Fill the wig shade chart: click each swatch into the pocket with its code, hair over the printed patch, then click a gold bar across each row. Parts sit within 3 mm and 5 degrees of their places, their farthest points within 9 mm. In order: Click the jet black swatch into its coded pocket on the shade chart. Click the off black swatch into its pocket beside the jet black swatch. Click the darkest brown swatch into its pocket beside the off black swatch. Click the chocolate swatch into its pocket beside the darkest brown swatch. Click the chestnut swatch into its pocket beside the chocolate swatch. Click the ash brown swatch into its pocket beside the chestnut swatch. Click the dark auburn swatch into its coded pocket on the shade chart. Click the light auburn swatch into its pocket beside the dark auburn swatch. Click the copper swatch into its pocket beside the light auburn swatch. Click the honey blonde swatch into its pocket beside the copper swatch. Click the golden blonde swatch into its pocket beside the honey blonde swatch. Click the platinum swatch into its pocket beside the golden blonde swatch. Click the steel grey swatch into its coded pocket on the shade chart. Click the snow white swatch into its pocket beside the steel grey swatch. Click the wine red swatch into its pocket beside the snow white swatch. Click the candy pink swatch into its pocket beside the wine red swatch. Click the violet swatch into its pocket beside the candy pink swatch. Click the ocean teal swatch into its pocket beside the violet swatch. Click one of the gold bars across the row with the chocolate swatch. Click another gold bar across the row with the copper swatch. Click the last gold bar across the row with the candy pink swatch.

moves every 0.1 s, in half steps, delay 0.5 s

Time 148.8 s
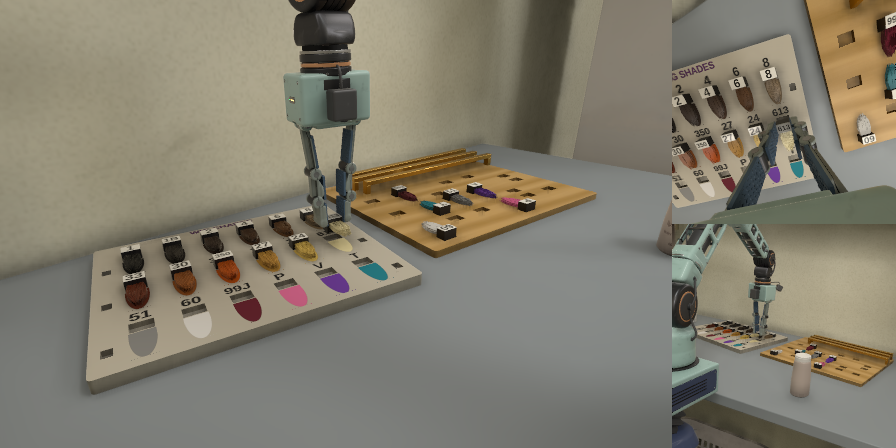C523 R494553385499600500589500546023e549443329

R502500501
hold
hold
hold
R500502500
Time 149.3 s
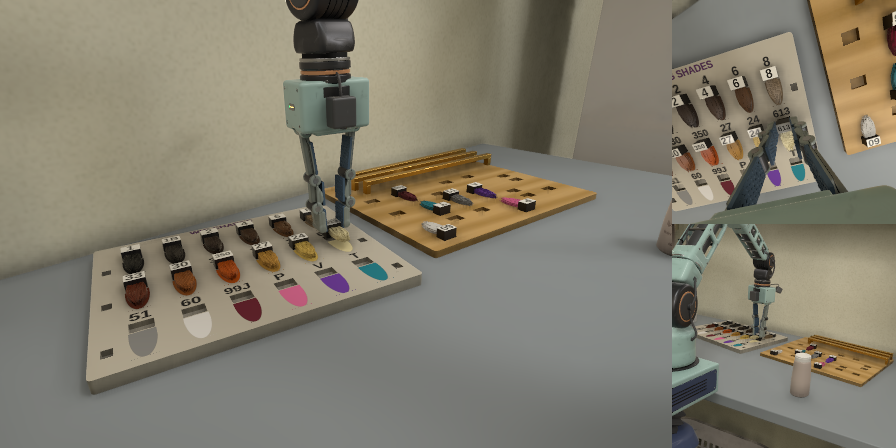C523 R494554385499600500589501546023e549443329

R500506500
R502514501
R502518501
R502514501
hold
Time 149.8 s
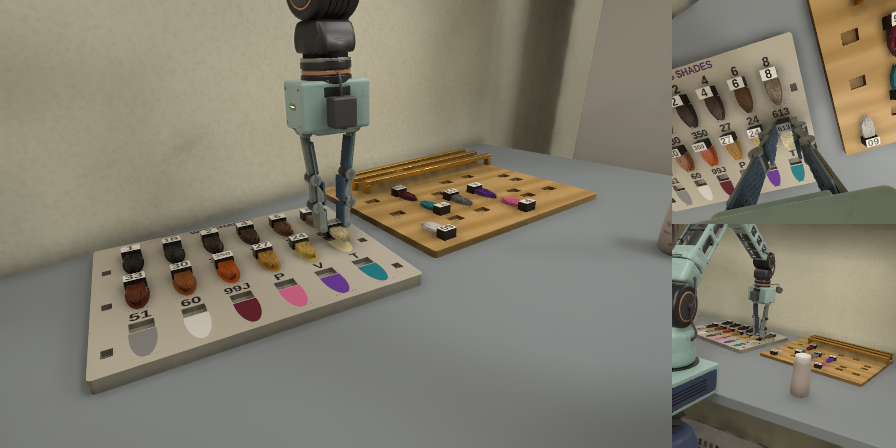C523 R494554385499600500589501546023e549443329

hold
R503522499
R503536499
R503542499
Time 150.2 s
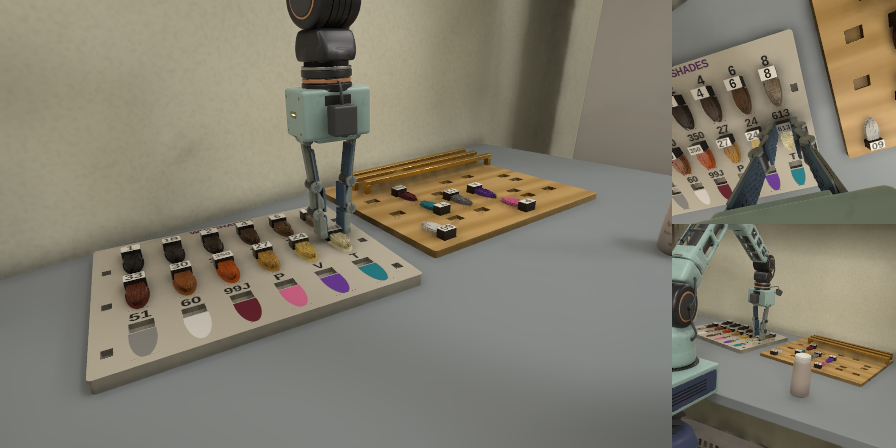C523 R494556385499600500589501546023e548444330

R503546499499500497500
R502536501
R502522501
R502512501
R502502501
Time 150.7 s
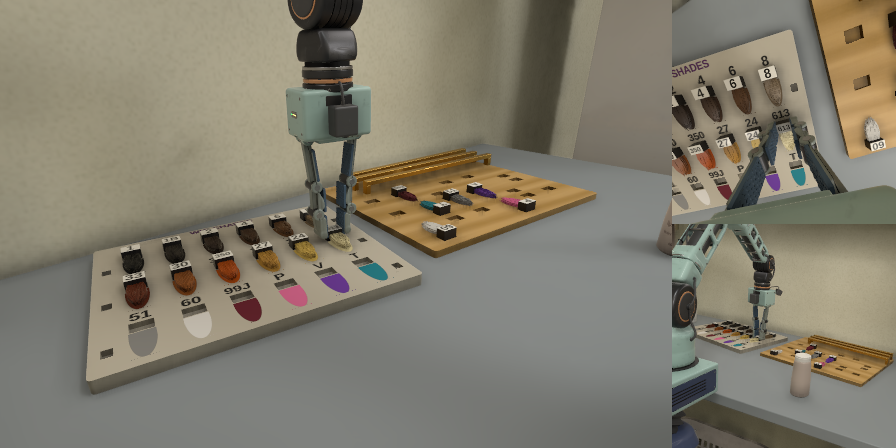C523 R494556385498600501589501546023e548444330

R502500501
hold
hold
R502498501
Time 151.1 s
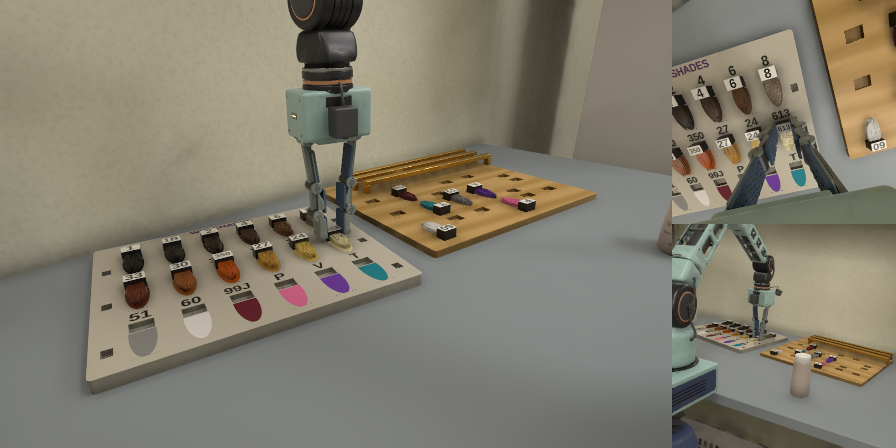C523 R494557385498600501589501546023e548444330

R502496501
hold
hold
R500500500500500500500
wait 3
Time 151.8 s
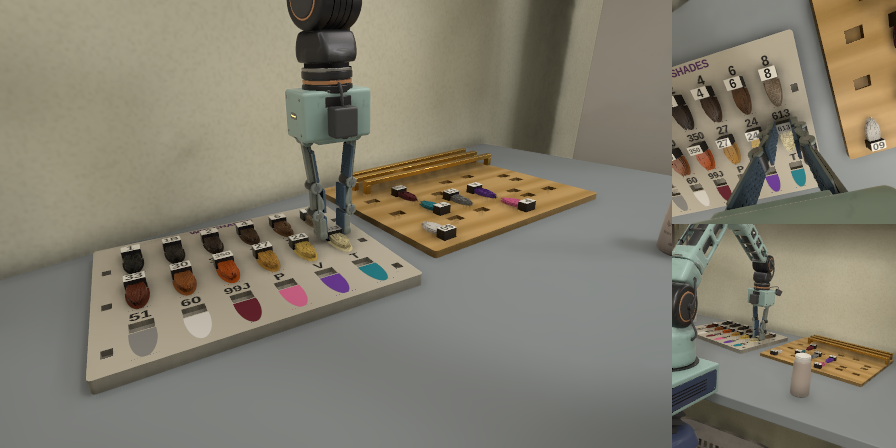C523 R494557385499600501589501546023e549444330

R500500500500500500513
hold
hold
hold
R500496500
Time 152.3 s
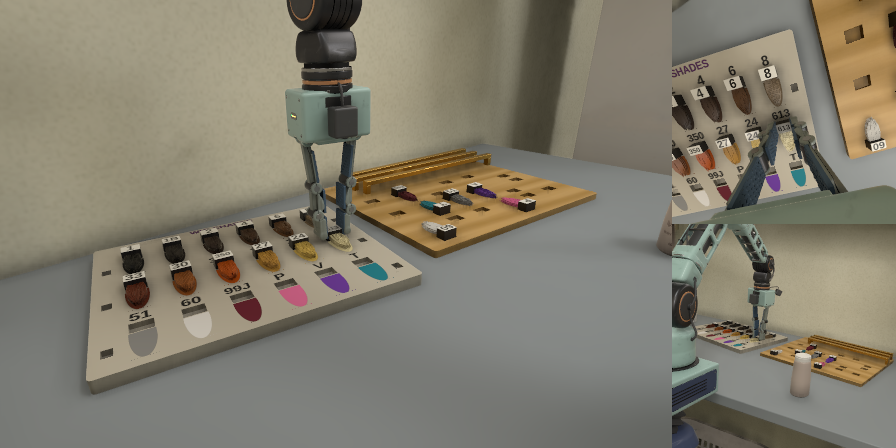C523 R494557385498600501589501546023e549444330

R500484500498500499500
R504472500
R509464501
R522464499
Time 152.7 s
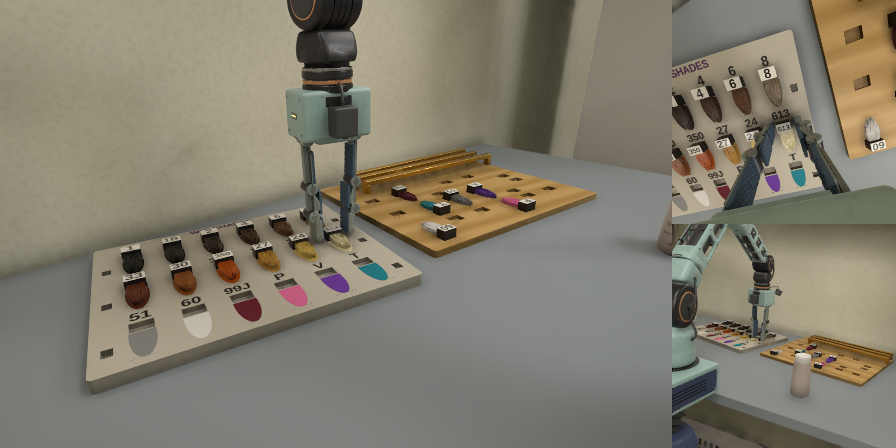C523 R494557385498600501589501546036e549444330

R541470496500498500500
R564480493
R586486494501498498500
R599492499501498498500
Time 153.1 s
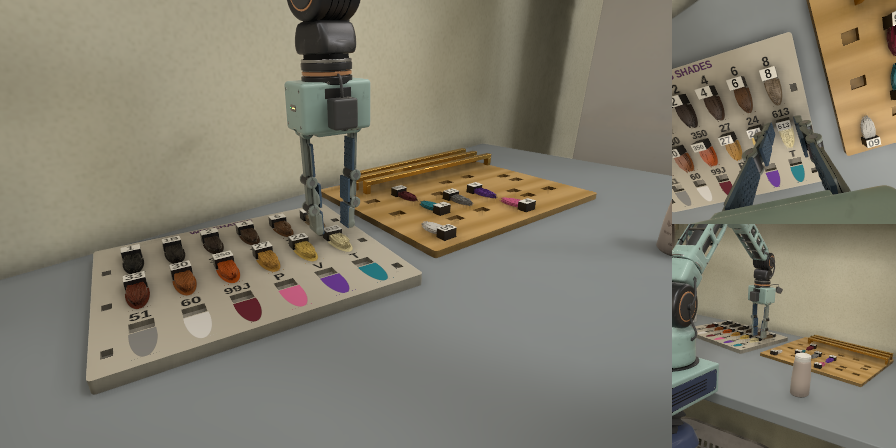C523 R495552385499600501589501546036e550442329

R598498506500498500500
R592500513500498500500
R583500524500496500500
R573500537
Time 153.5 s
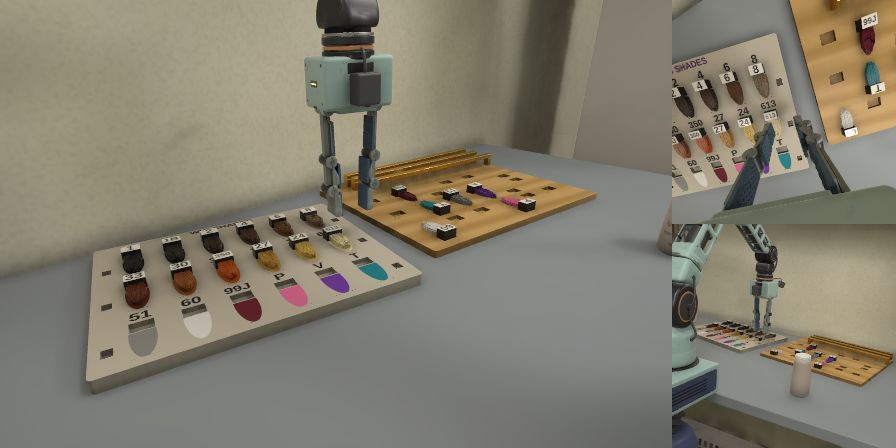C523 R506547384499600501588501547036e559434325

R565502551500498500500
R554500563503498499500
R545500574503496499500
R536502585
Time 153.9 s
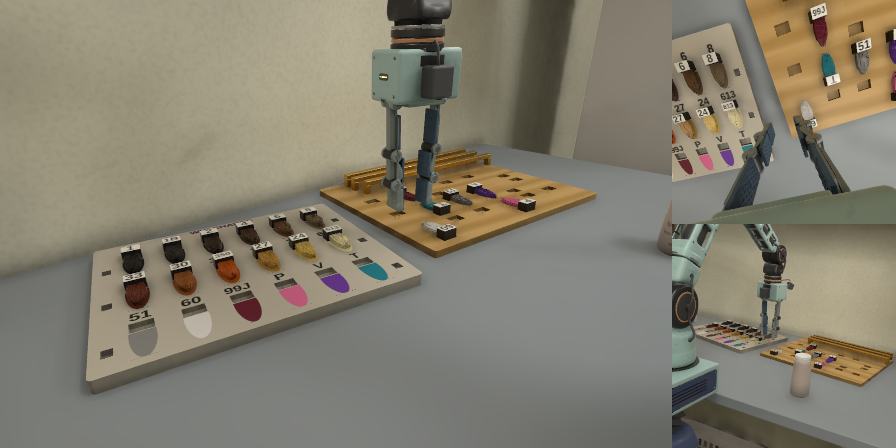C523 R528546387498600502587500549036e569429323

R530504596500498500500
R522510594502498501500
R517516579
R512522560
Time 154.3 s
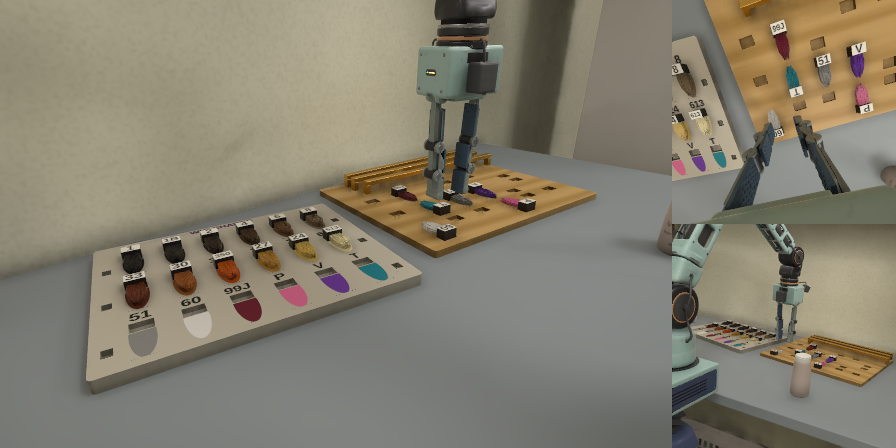C523 R540546398498600503586500551036e572431330

R504524537503498499500
R503524518
R500518507
R499512502
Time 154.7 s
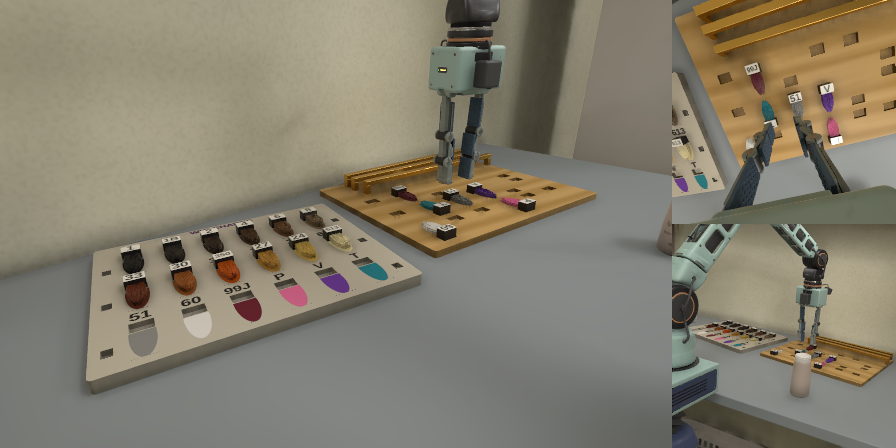C523 R546547418498600503585500552036e572440343

R498506499
hold
hold
R500500500
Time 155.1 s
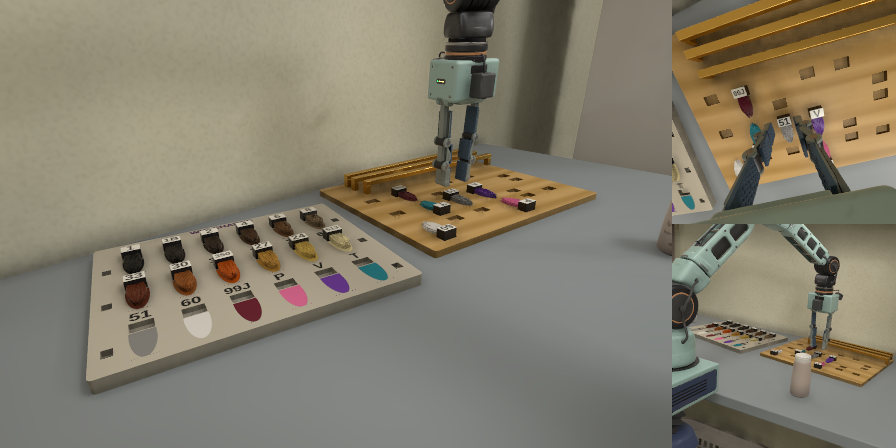C523 R548552425498600503585500553036e572444347

hold
hold
hold
R500506500
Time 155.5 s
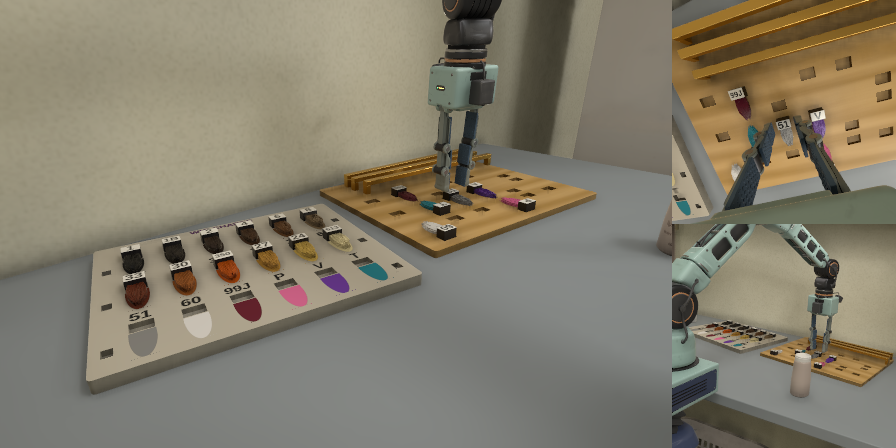C523 R547554425498600504585499553036e572445347

R500512500
R500516500
R500514500
R498512499
R498508499
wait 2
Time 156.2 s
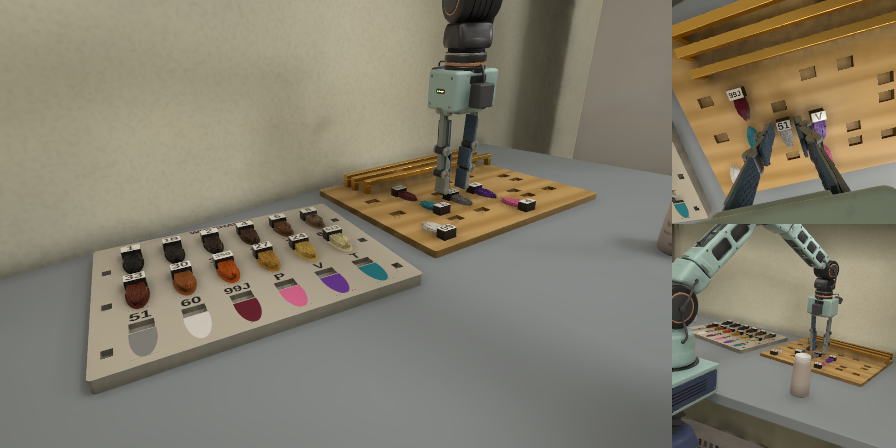C523 R547556425498600504585500553036e571445348

R500500500500500500464
hold
hold
hold
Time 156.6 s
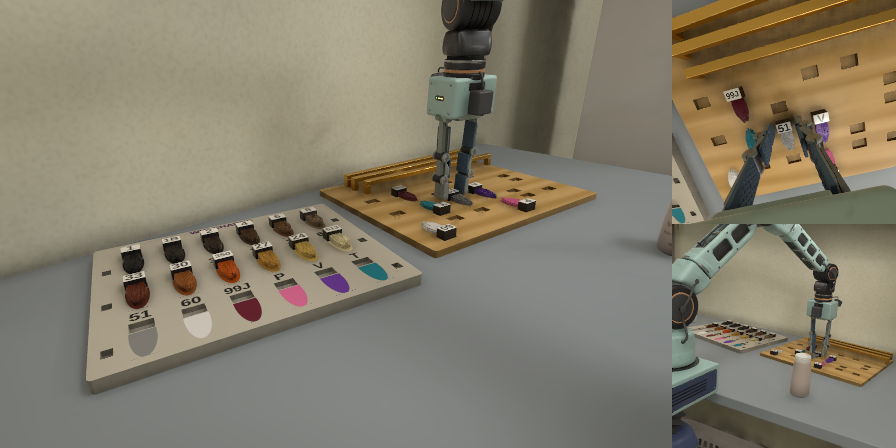C523 R547557425498600504585500553036e571446349

hold
hold
R500494500
R500482500
